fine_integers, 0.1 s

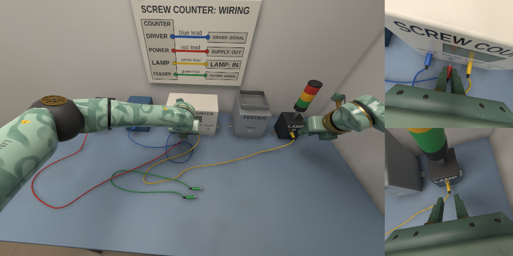R 583 -399 117, 49 0 -87, 0 -100 -1, 26. L 610 64 55, 49 2 -87, 0 -100 -2, 11. Base. Head 4 46. Camera 153 5 558, 69 5 -72, 6 -100 0
58315,-39930,11657,-30348,43,-7932,2574,60980,6352,5510,-30213,68,-7964,1075,0,0,0,649,8024

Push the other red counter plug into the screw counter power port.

58303,-39912,11668,-30343,40,-7934,2574,61193,6145,5427,-30218,78,-8011,38,2,-1,-2,646,8024
